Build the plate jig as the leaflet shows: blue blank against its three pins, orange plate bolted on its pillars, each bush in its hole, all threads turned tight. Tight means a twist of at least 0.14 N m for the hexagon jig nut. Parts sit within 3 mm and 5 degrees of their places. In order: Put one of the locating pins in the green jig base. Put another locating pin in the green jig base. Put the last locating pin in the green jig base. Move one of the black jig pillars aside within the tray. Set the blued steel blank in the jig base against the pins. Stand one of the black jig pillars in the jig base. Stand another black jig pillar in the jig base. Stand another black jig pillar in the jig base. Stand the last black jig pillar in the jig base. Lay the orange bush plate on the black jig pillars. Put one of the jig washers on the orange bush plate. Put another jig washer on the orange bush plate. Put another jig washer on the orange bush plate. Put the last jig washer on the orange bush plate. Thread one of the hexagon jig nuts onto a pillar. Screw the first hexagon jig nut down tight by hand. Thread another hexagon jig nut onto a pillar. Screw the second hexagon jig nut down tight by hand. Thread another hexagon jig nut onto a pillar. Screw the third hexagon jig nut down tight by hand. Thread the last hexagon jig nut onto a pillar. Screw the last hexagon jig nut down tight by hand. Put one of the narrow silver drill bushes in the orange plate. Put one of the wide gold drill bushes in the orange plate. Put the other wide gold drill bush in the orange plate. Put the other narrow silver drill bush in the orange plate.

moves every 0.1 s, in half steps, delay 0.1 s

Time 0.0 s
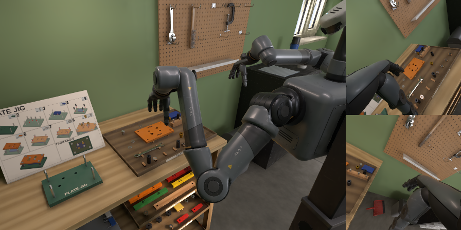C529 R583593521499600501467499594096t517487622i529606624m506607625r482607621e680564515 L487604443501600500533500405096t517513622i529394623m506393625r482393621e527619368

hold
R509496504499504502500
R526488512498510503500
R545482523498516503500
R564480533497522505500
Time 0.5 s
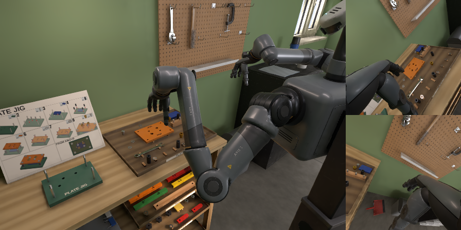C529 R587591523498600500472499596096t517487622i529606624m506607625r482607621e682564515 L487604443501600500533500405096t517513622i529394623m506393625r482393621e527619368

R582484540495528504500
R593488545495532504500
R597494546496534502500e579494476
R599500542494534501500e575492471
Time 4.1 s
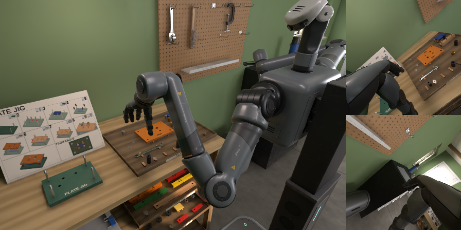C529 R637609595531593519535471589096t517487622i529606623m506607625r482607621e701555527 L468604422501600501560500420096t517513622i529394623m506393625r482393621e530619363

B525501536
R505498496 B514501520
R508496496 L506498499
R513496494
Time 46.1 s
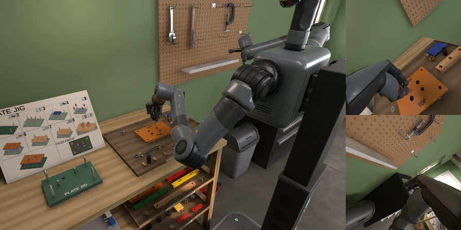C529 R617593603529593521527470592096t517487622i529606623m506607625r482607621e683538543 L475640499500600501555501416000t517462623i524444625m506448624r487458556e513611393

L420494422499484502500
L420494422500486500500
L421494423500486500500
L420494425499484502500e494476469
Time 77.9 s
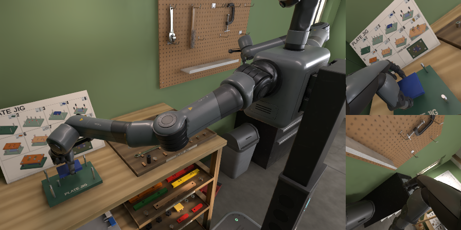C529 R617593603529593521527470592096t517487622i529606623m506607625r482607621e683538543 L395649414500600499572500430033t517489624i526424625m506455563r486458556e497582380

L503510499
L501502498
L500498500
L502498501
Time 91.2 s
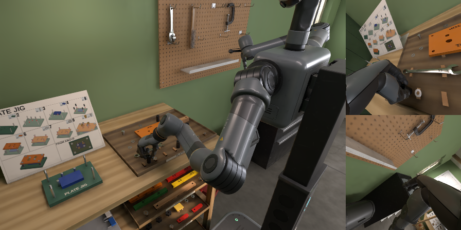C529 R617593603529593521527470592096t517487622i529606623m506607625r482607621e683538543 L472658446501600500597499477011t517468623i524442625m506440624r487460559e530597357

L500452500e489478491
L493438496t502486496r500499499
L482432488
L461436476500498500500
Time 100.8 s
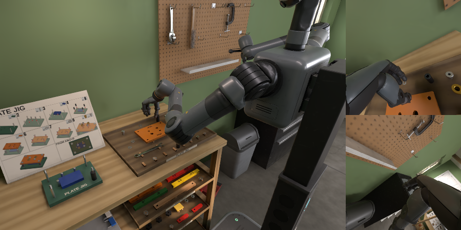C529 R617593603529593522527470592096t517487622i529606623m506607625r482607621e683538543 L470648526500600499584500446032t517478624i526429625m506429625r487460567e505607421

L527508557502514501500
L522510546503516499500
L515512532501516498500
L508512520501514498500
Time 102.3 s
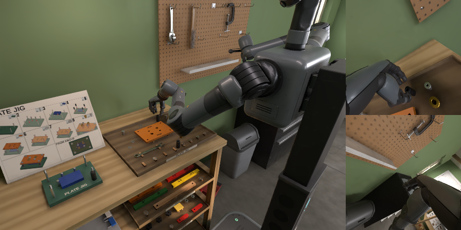C529 R617593603529593521527470592096t517487622i529606623m506607625r482607621e683538543 L477653540500600500575500434032t517478624i526429625m506429625r487460567e507605433

L500522500
L502522501502502501500
L502518501
L500512500
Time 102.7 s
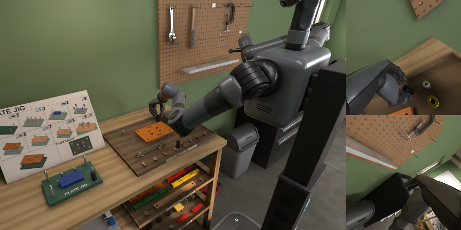C529 R617593603529593521527470592096t517487622i529606623m506607625r482607621e683538543 L477657540500600500574500433032t517478624i526429625m506429625r487460567e508606433

hold
hold
Lt500496500i500503500m500503500
Lt500494500i500505500m500505500
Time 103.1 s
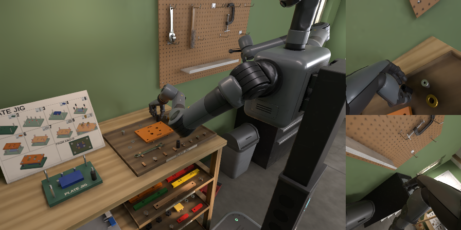C529 R617593603529593521527470592096t517487622i529606623m506607625r482607621e683538543 L477659540499600500574501433032t517478624i526429625m506429625r487460567e508607433

Li500505500m500505500
Lt500495500i499505500m500505500
Lt500495500i499505500m500505500
Lt500495500i499506500m500505500
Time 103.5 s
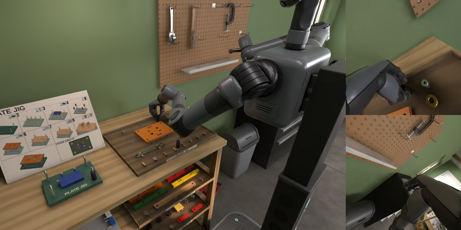C529 R617593603529593521527470592096t517487622i529606623m506607625r482607621e683538543 L477659540499600500574501433021t517472624i525435625m506435625r487460567e508607433

Lt500495500i499506500m500505500
Lt500500499i499506500m500501500
Lt500497499i500502499m500502499
Lt500491498i500502499m500504498r500500499
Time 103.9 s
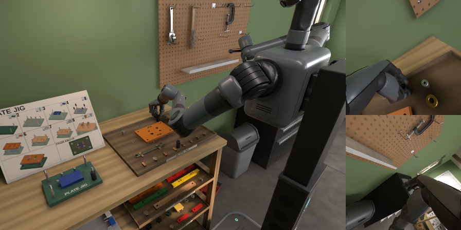C529 R617593603529593521527470592096t517487622i529606623m506607625r482607621e683538543 L477659540499600500574501433014t517470624i525441625m506439625r487460567e508607433

Lt501486497i500503499m500506498r500500497
Lt501488497i500504499m500505498
Li500505498m500506498r500500497
Lr500500497
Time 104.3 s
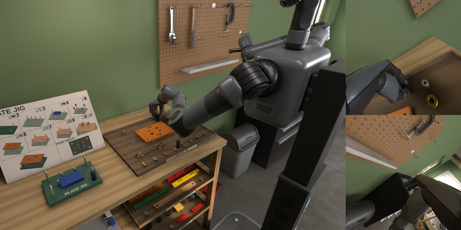C529 R617593603529593521527470592096t517487622i529606623m506607625r482607621e683538543 L477659540499600500574501433011t517468624i525441625m506438625r487460564e508607433

Lm500507497r500500497
Lr500500497
Lt501489497r500500497
L500498500
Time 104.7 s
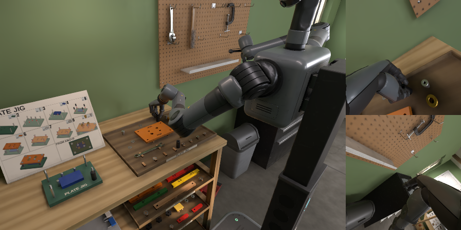C529 R617593603529593521527470592096t517487622i529606623m506607625r482607621e683538543 L477659540499600500574501433011t517468624i525442624m506439625r487460560e508607433

L500486500t501488496r500499498
L500472500
L499456497m500507497r500499499
L495444489i500505498r500499499
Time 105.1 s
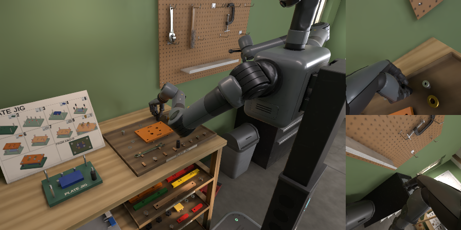C529 R617593603529593521527470592096t517487622i529606623m506607625r482607621e683538543 L477656540499600500574501433011t517468624i525442624m506439625r487459558e508606433

L481442471t501486496i500506498m500508497r500499499
L466448451r500499499e471484457
L451464429499496502500e472484441
L442474418499492502500t501487496e480488433
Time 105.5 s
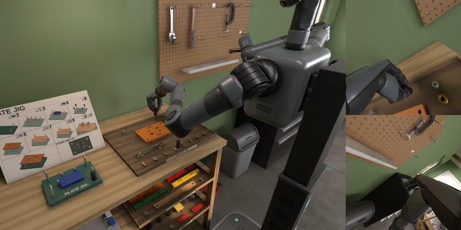C529 R618593603529593521527471592096t517487622i529606623m506607625r482607621e683538543 L473645534499600501574501433011t517467623i525442624m506439625r486458556e503604427

L439486411498490499500e485490430
L439490411498490499500
L440492414500490500500
L441492412500490500500
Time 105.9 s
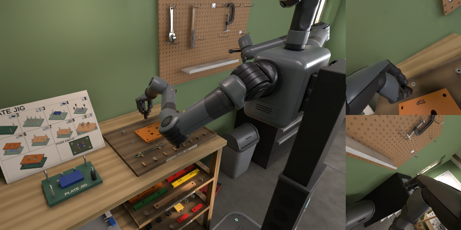C529 R617593603529593521527470592096t517487622i529606623m506607625r482607621e683538543 L460641516499600500579501438011t517467623i525442624m506439625r486457556e500602412

L439492411500492500500
L437492410498492499500
L439492411498490499500e498472441
L440492414500490500500e499470444
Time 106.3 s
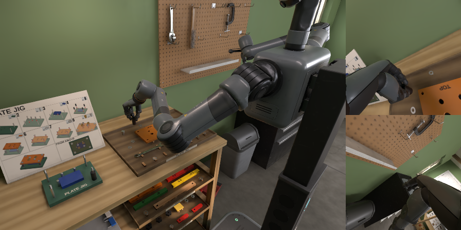C529 R617593603529593521527470592096t517487622i529606623m506607625r482607621e683538543 L447640497499600500583500444011t517467623i525442624m506439625r486457556e499598398

L439492411500490500500
L439494411499490502500
L439492411499490502500
L441492412498490499500
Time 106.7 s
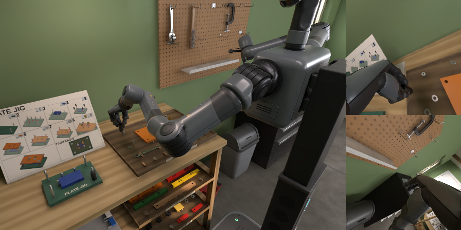C529 R617593603529593521527470592096t517487622i529606623m506607625r482607621e683538543 L433638478499600500587500450011t517467623i525442624m506439625r486457556e500592386

L439492411498490499500
L440492414500490500500
L440492414500490500500e502472472
L441494415500490500500e500474478
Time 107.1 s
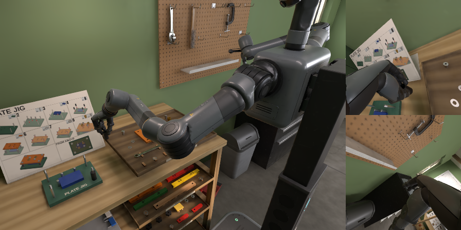C529 R617593603529593521527470592096t517487622i529606623m506607625r482607621e683538543 L420637459500600500590500457011t517467623i525442624m506439625r486457556e501587379

L445494420499490502500e500480486
L455496434499490502500e499486490
L463496447500490500500
L471500457500490500500
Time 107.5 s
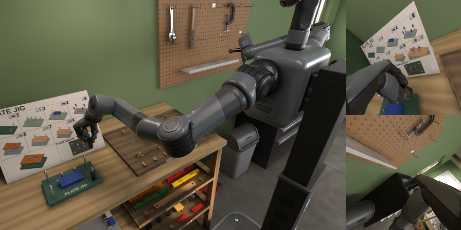C529 R617592603529593521527470592096t517487622i529606623m506607625r482607621e683538543 L408636443500600500593500463011t517467623i525442624m506439625r486457556e500583376

L478500468
L484504477
L492506487m500509496
L498510496
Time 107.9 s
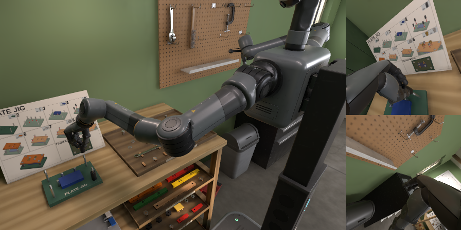C529 R617593603529593521527470592096t517487622i529606623m506607625r482607621e683538543 L403636435500600500595500467011t517467623i525442624m506439625r486457556e500582375

L500508500
hold
L500500500
hold
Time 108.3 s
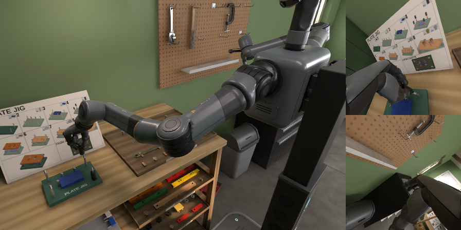C529 R617593603529593521527470592096t517487622i529606623m506607625r482607621e683538543 L402638435500600499595500467011t517467624i525442624m506439625r486457556e500583376

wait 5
L500500500
L502502501499500502500
L503506502498500503500
L505508503498500503500
L505508503498500503500
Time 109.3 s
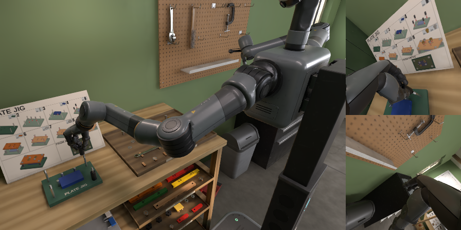C529 R617593603529593521527470592096t517487622i529606623m506607625r482607621e683538543 L402639435499600499595501467011t517467624i525442624m506439625r486457556e500583376

L505508503498500503500
L505506503498500503500
L503504502498500503500
L502502501498500503500
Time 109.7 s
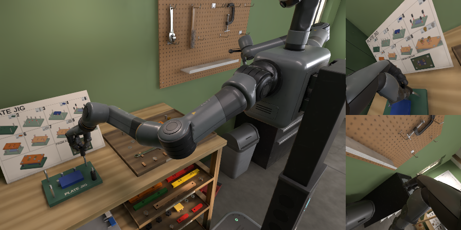C529 R617593603529593521527470592096t517487622i529606623m506607625r482607621e683538543 L403640436496600497594503467011t517467624i524442624m506439625r486457556e501584375

L500506500
L500508500
L500508500
L500506500
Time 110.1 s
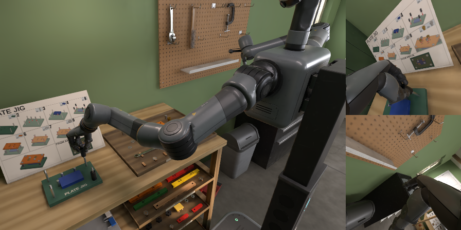C529 R617593603529593521527470592096t517487622i529606623m506607625r482607621e683538543 L404642436495600496594504467011t517467624i524442624m506439625r486457556e502585376

hold
hold
hold
L498512499
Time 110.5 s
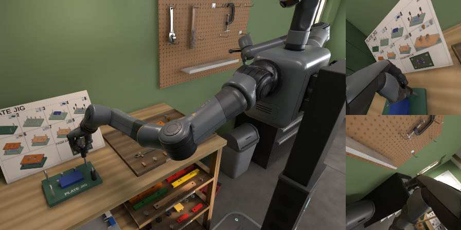C529 R617593603529593521527470592096t517487622i529606623m506607625r482607621e683538543 L404643436495600496594504467011t517467624i524442624m506439625r486457556e502586376

L498528499
L498538499
L498542499501500503500t500487496i500504499
L497542498
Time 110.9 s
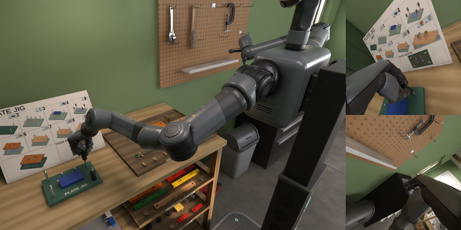C529 R618593603529593521527470592096t517487622i529606623m506607625r482607621e683538543 L404647436495600496594504467011t517468624i524442624m506439625r486457556e502588377

L498540496
L497528498
L497522498
L497512498
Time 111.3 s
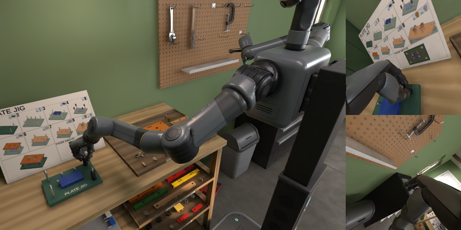C529 R618593603529593521527470592096t517487622i529606623m506607625r482607621e683538543 L404655436494600497594505467011t517468624i524442624m506440625r486457556e503592379

L497506498t500489497i500503499m500506497
Lt500496499i500501500m500502499
Lt500501500i500499500m500499500
Lt500501500i500499500m500499500
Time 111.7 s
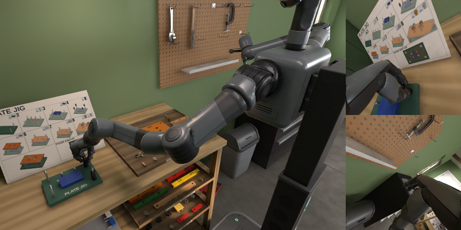C529 R618593603529593521527470592096t517487622i529606623m506607625r482607621e683538543 L404656436494600497594505467012t517469624i524442624m506440625r486457556e503593380

L498504496t500501500i500498500m500498500
Lt500501500i500497500m500497500
Lt500504500i501492500m500494500r500501502
Lt499509499i501487500m500492500r500501505
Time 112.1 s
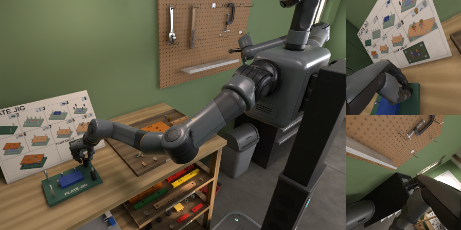C529 R617593603529593521527470592096t517487622i529606623m506607625r482607621e683538543 L403657436494600496594505467017t517472624i525440625m506437625r486457556e503593380

Lt499507499i501491500r500502506
Lt500503500m500496500r500502506
Lt500499500r500501505
Lr500500504
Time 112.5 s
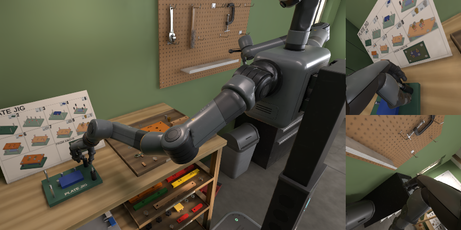C529 R617593603529593521527470592096t517487622i529606623m506607625r482607621e683538543 L403657435494600497594505467034t517479623i526429625m506429625r487460563e503593380

hold
hold
L500482500
L502462501
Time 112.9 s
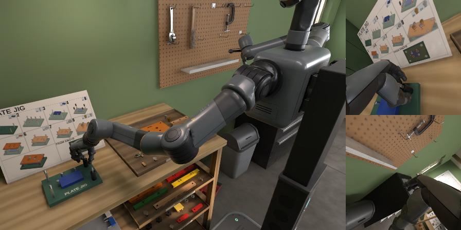C529 R617593603529593521527470592096t517487622i529606623m506607625r482607621e683538543 L403657435494600497594505467033t517478623i526429625m506429625r487460567e503593380

L512444508
L525436517
L549448535498504499500e505476474
L571468552499508497500
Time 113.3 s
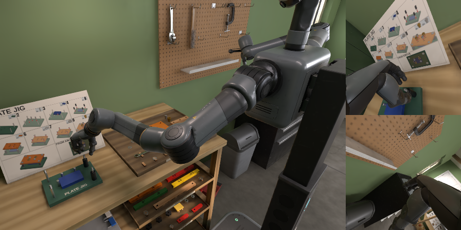C529 R617593603529593521527470592096t517487622i529606623m506607625r482607621e683538543 L407645438493600497594505467033t517478623i526429625m506429625r487460567e503589376

L583488560499510497500
L586500562499510497500
L587506561499510497500
L585506559501510498500
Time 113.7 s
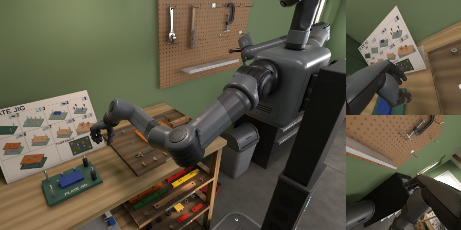C529 R617593603529593521527470592096t517487622i529606623m506607625r482607621e683538543 L425642451494600497592504460033t517478623i526429625m506429625r487460567e506588372

L584508561501508498500
L586508562501508498500e506518506
L586508562501510496500
L584506561499510497500
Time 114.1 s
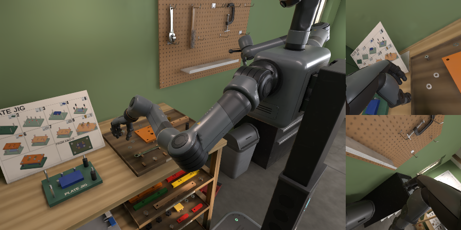C529 R617593603529593521527470592096t517487622i529606623m506607625r482607621e683538543 L443644464495600498589503455033t517478623i526429625m506429625r487460567e509592372

L584506561501510498500
L585508559501510498500
L585508559499510497500
L584506561499510497500
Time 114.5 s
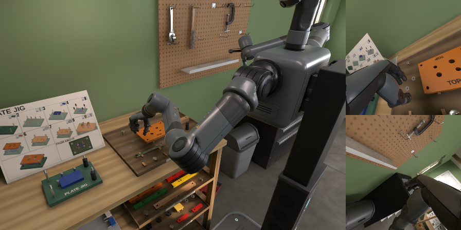C529 R617593603529593521527470592096t517487622i529606623m506607625r482607621e683538543 L462645477496600498585502448033t517478623i526429625m506429625r487460567e510598376

L586506562501510498500
L586506562501510498500e502528540
L584508561499510497500e502526544
L584508561501510496500e506530549
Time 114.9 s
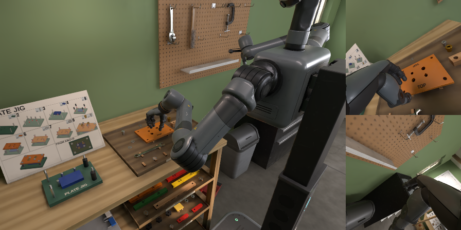C529 R617592603529593522527470592096t517487622i529606623m506607625r482607621e683538543 L481646490497600498581502442033t517478623i526429625m506429625r487460567e511605384

L585508559502508497500e509532552
L585506559501508498500
L586506562501510498500
L583506560499510497500
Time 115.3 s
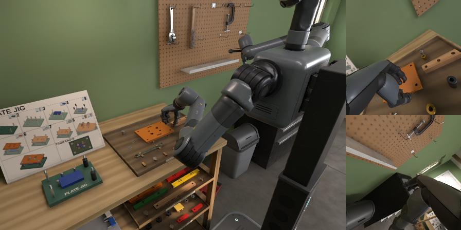C529 R617593603529593521527470592096t517487622i529606623m506607625r482607621e683538543 L499648503498600499577501437033t517478623i526429625m506429625r487460567e512611396

L574508554499510497500
L565508546501510498500
L552508537501510498500
L540508529501510498500e504504527
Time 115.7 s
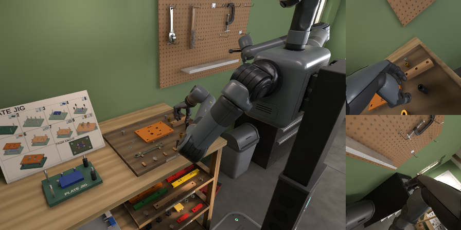C529 R617593603529593521527470592096t517487622i529606623m506607625r482607621e683538543 L515649514499600499572500431033t517478623i526429625m506429625r487460567e516617408

L530510520501510498500
L520510513501508498500
L510512507
L502510501501502498500
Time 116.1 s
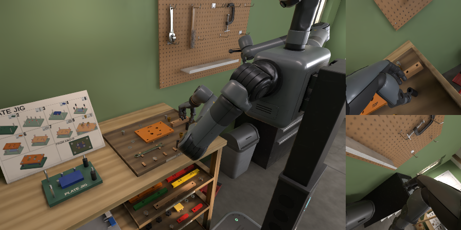C529 R617593603529593521527470592096t517487622i529606623m506607625r482607621e683538543 L521651518500600499568500427033t517478623i526429625m506429625r487460567e517617412

L500508500
hold
L500502500
hold
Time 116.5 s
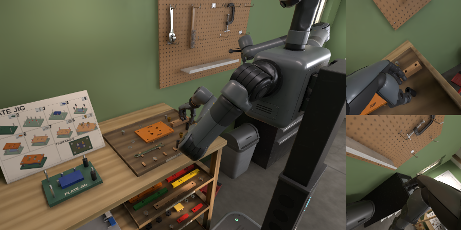C529 R617593603529593521527470592096t517487622i529606623m506607625r482607621e683538543 L521653518500600500567500426033t517478623i526429625m506429625r487460567e517618412

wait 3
L501508498
L501516498
L501522498
L501522498
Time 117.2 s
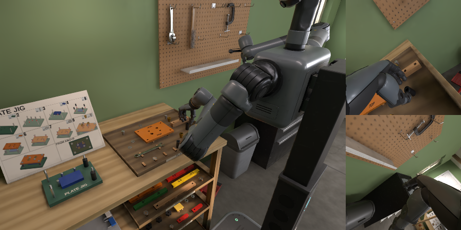C529 R617593603529593521527470592096t517487622i529606623m506607625r482607621e683538543 L521655518500600500568500426033t517478623i526429625m506429625r487460567e518618411

L503518499
L503512499
hold
hold
